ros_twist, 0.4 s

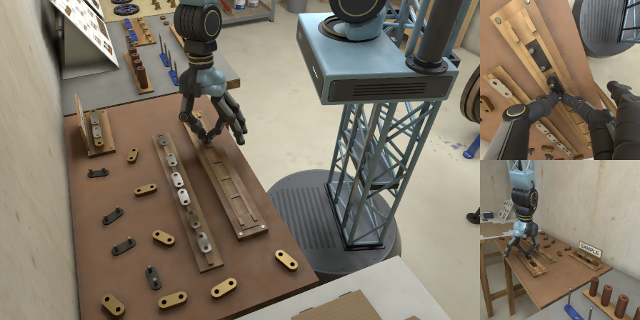R 448 160 58, 0 19 -98, -98 19 4, 3, tips 0 -14 175, 30 94 176, 0 12 177, -30 95 176. Camera 404 949 672, -4 -74 -67, -100 6 -1

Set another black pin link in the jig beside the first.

twist: {linear: {x: 0.000, y: -0.003, z: -0.019}, angular: {x: 0.03, y: 0.00, z: 0.00}}
gripper: {position: 0.000}
thumb: {thumb_x: 0.000, thumb_y: 0.000, thumb_z: 0.000}
index: {index_x: 0.000, index_y: 0.000, index_z: 0.000}
middle: {middle_x: 0.000, middle_y: 0.000, middle_z: 0.000}
ring: {ring_x: 0.000, ring_y: 0.000, ring_z: 0.000}
